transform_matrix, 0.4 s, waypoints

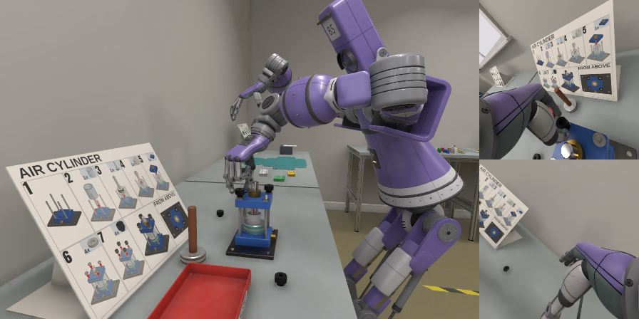R 496 -80 339, 0 0 -100, 100 0 0, 96, tips 15 -12 123, 21 106 124, 4 106 125, -13 107 122. L 521 313 166, 1 -1 -100, -81 -59 0, 16, tips 15 -25 124, 15 -69 126, 6 -43 74, -10 -40 66. Base. Camera 505 1025 350, 2 -99 -16, -100 -2 0
right matrix: 0.000 1.000 0.001 0.496 1.000 0.000 0.000 -0.080 0.000 0.001 -1.000 0.339; gripper: 0.096; thumb: 0.015 -0.012 0.123; index: 0.021 0.106 0.124; middle: 0.004 0.106 0.125; ring: -0.013 0.107 0.122
left matrix: 0.592 -0.806 0.005 0.521 -0.806 -0.592 -0.011 0.313 0.012 0.002 -1.000 0.166; gripper: 0.016; thumb: 0.015 -0.025 0.124; index: 0.015 -0.069 0.126; middle: 0.006 -0.043 0.074; ring: -0.010 -0.040 0.066
base: 0.000 0.000 0.000

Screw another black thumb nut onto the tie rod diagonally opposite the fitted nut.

right matrix: 0.000 1.000 0.001 0.496 1.000 0.000 0.000 -0.081 0.000 0.001 -1.000 0.338
left matrix: 1.000 -0.001 -0.003 0.521 -0.001 -1.000 0.002 0.313 -0.003 -0.002 -1.000 0.166; gripper: 0.015; thumb: 0.016 -0.025 0.124; index: 0.015 -0.068 0.126; middle: 0.006 -0.043 0.075; ring: -0.010 -0.040 0.065
